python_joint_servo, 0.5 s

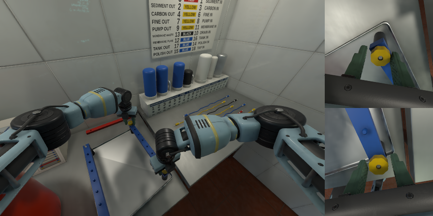R joints 105 15 -104 110 -102 77 66, 372 -11 100, 0 0 -100, 51 -86 0, 41. L joints 104 18 -97 47 91 -77 -155, 647 207 99, -1 0 -100, -7 -100 0, 41. Torso joints 443. Base. Head 0 40. Camera 178 0 616, 77 0 -64, 0 -100 0
right.servo_j([1.840, 0.265, -1.819, 1.914, -1.782, 1.345, 1.147])
right.gripper.move(0.041)
left.servo_j([1.808, 0.320, -1.692, 0.828, 1.582, -1.352, -2.702])
left.gripper.move(0.041)
torso.move(0.443)
base.move(0.000, 0.000, 0.000)
head.move(0.001, 0.697)

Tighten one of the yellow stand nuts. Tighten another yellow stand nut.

right.servo_j([1.921, 0.248, -1.895, 1.922, -1.735, 1.266, 0.075])
left.servo_j([1.812, 0.328, -1.682, 0.842, 1.573, -1.357, -2.442])
torso.move(0.441)
